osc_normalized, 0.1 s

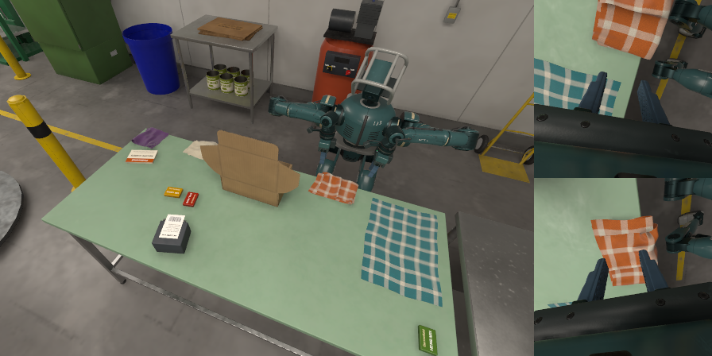R 390 -145 986, 10 7 -99, -99 0 -10, 44. L 391 83 986, 10 -13 -99, -99 1 -11, 44. Base. Camera 1365 -89 1857, -64 -22 -74, -35 94 2

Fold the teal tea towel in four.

[0.000, 0.000, 0.000, 0.000, 0.000, 0.000, 0.20, 0.000, 0.000, 0.000, 0.000, 0.000, 0.000, 0.20, 0.000, 0.064, 0.000]
